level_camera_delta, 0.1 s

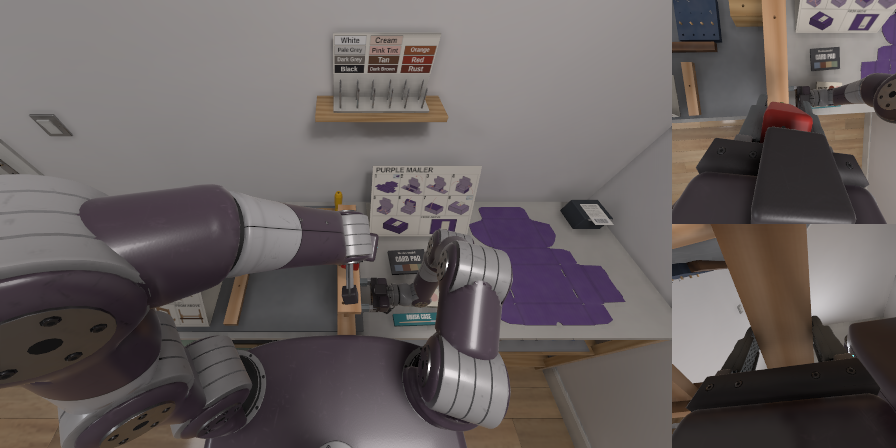R 38 782 309, -100 1 0, 0 0 -100, 70. L 36 485 301, 10 87 48, 98 0 -21, 46. Base. Head -1 53. Camera 922, 0 80 60, 100 0 0

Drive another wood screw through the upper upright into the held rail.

R500500500500500500490 L500501499500500500490 B500500500
